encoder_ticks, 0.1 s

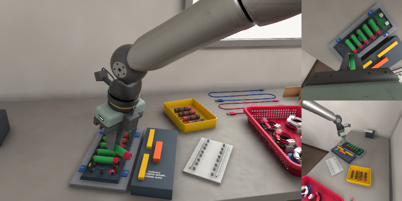R joints 17 42 -20 84 11 42 13, 587 -343 917, 16 -20 -97, -78 -62 0, 16. Torso joints 489. Camera 604 216 1301, -17 -89 -43, -98 17 3
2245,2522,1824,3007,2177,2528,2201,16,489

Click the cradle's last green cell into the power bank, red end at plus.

2280,2534,1870,2975,2173,2533,2103,0,489
